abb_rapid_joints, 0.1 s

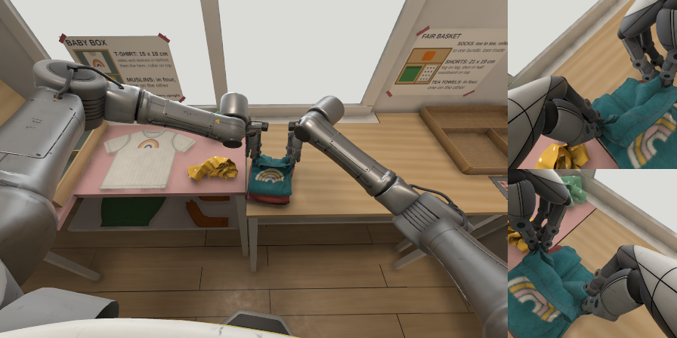R joints 46 22 -44 87 44 -82 40, 664 -42 991, -36 8 -93, 90 31 -32, 0, tips 17 41 135, 25 54 135, 7 55 137, -12 51 131. L joints 75 43 -96 97 59 -49 78, 662 90 992, -30 -9 -95, -95 15 28, 0, tips 18 -48 134, 29 -60 137, 7 -49 132, -11 -52 131. Torso joints 903. Base. Head 9 52. Camera 133 12 1595, 61 9 -79, 15 -99 0
T_ROB_R: MoveAbsJ [46.0,21.8,-44.5,87.3,44.5,-82.0,40.4], vmax, fine, tool0;
T_ROB_R: g_MoveTo 0.0;
T_ROB_R: Set_thumb [16.8,40.6,135.1];
T_ROB_R: Set_index [25.4,53.5,135.5];
T_ROB_R: Set_middle [7.2,54.9,137.1];
T_ROB_R: Set_ring [-11.5,51.2,131.3];
T_ROB_L: MoveAbsJ [74.5,43.3,-96.4,97.5,58.5,-49.1,78.4], vmax, fine, tool0;
T_ROB_L: g_MoveTo 0.0;
T_ROB_L: Set_thumb [18.1,-48.0,134.3];
T_ROB_L: Set_index [28.8,-59.9,137.3];
T_ROB_L: Set_middle [7.5,-49.3,132.2];
T_ROB_L: Set_ring [-11.5,-51.6,130.9];
Set_torso [903.2];
Set_base [0.0,0.0,0.0];
Set_head [8.6,51.6];

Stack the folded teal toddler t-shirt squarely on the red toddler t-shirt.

T_ROB_R: MoveAbsJ [47.2,20.7,-44.6,83.2,45.7,-81.4,39.3], vmax, fine, tool0;
T_ROB_R: Set_thumb [23.5,86.9,108.3];
T_ROB_R: Set_index [18.7,29.5,122.1];
T_ROB_R: Set_middle [5.3,38.7,127.8];
T_ROB_R: Set_ring [-11.5,52.0,131.2];
T_ROB_L: MoveAbsJ [74.6,41.8,-96.5,94.4,61.3,-48.6,75.7], vmax, fine, tool0;
T_ROB_L: Set_thumb [24.1,-91.0,108.2];
T_ROB_L: Set_index [17.0,-27.7,121.3];
T_ROB_L: Set_middle [5.9,-43.4,128.9];
T_ROB_L: Set_ring [-11.5,-51.5,130.9];
Set_base [0.0,0.1,0.0];
